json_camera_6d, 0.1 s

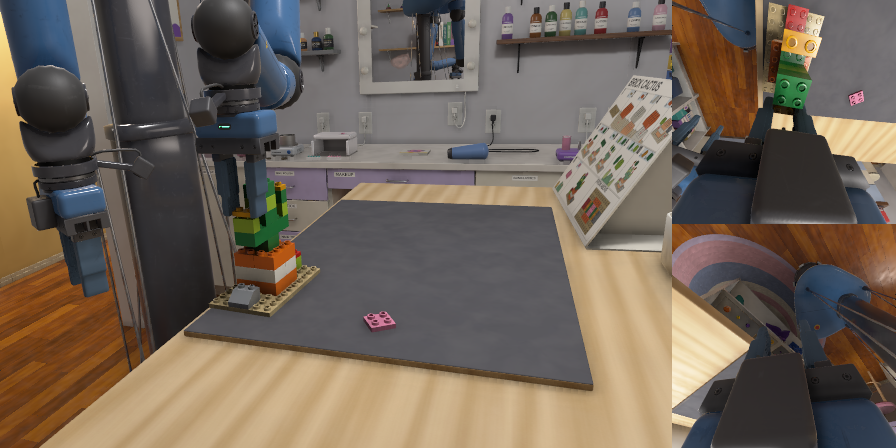R -315 70 662, 5 95 30, -66 -19 72, 43. L -121 -24 691, 5 95 29, 92 7 -38, 31. Base. Camera 321, -5 -95 -29
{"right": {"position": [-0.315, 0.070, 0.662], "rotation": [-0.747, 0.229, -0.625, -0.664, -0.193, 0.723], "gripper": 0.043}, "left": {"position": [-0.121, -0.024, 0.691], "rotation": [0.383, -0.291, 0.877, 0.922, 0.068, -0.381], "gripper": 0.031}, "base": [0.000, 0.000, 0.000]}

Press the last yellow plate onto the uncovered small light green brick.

{"right": {"position": [-0.315, 0.070, 0.662], "rotation": [-0.747, 0.229, -0.624, -0.664, -0.193, 0.723], "gripper": 0.043}, "left": {"position": [-0.121, -0.020, 0.692], "rotation": [0.383, -0.291, 0.876, 0.922, 0.070, -0.380], "gripper": 0.000}, "base": [0.000, 0.000, 0.000]}
